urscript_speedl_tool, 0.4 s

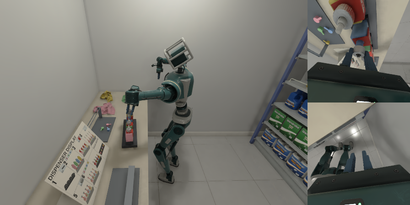R 81 602 1628, -1 100 0, 21 0 98, 22. L -181 700 1018, -20 85 -48, 92 0 -38, 33. Base. Camera 883, 2 50 87, 100 -4 0

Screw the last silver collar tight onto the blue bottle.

speedl(in_tool([0.000, 0.000, 0.000, 0.00, 0.00, 0.00]), a=5) # right
rq_move(205) # right
speedl(in_tool([-0.012, -0.007, 0.007, 0.00, 0.00, 0.00]), a=5) # left
rq_move(197) # left
set_base([0.000, 0.000, 0.000])
